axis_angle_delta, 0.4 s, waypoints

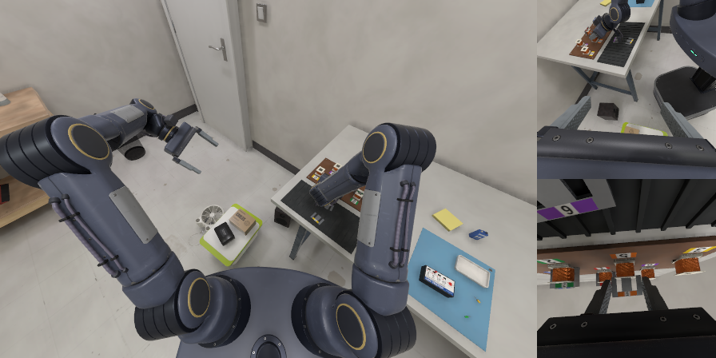R 561 -277 48, 69 -53 -49, 61 79 -1, 47. L 487 259 233, -8 -74 -67, -91 33 -25, 110. Camera 48 6 688, 61 4 -79, 7 -100 0

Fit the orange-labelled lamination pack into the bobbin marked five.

right position: 0.0 0.0 -0.3; rotation: 0.43 -0.10 0.90 0.6; gripper: 3.7
left position: 0.0 0.1 0.0
